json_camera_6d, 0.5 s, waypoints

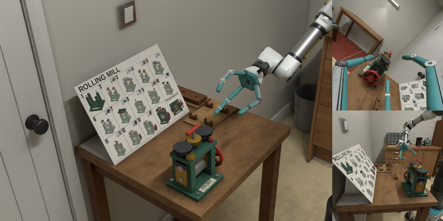R 191 -19 1424, -61 56 -56, -79 -43 43, 100, tips 0 -56 199, 49 28 200, -49 28 200. Base. Camera 972, -6 -84 -54
{"arm": {"position": [0.191, -0.019, 1.424], "rotation": [-0.004, -0.711, -0.703, -0.794, -0.426, 0.435], "gripper": 0.100, "thumb": [0.000, -0.056, 0.199], "index": [0.049, 0.028, 0.200], "middle": [-0.049, 0.028, 0.200]}, "base": [0.000, 0.000, 0.000]}

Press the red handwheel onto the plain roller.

{"done": true}
